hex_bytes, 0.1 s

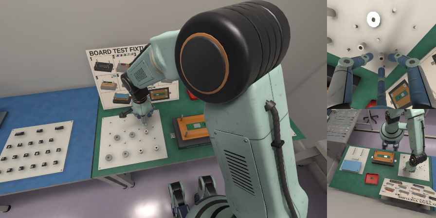R -92 591 347, 1 100 -1, -18 2 98, 38, tips 0 -30 147, 22 13 147, -22 13 147. Base. Head -10 56. Camera 643, 0 83 56, 100 0 0

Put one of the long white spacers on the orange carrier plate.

8007FD806800800800CA58008227F8800800800800800800800800800800800
